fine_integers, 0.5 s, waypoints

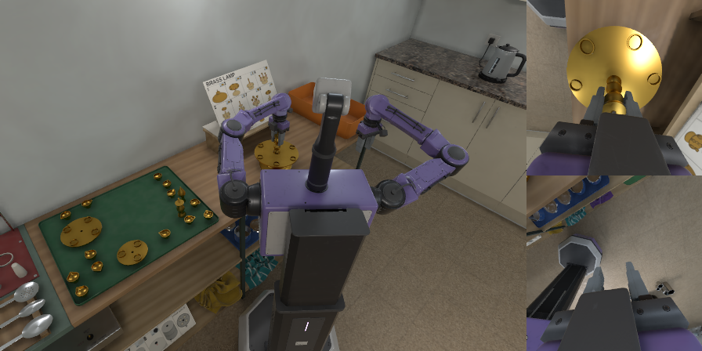R 456 -308 1029, 0 0 -100, 42 -91 0, 42. L 616 53 950, 0 0 -100, 77 64 0, 35. Base. Camera -620 221 1832, 74 -6 -67, -5 -100 4
45550,-30833,102933,-30646,-6779,44,4209,61648,5319,94972,13371,28416,77,3513,0,0,0

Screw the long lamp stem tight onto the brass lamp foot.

45631,-30819,102910,-30641,-6776,58,4209,61713,5298,94957,7568,30491,92,4613,3,0,-2
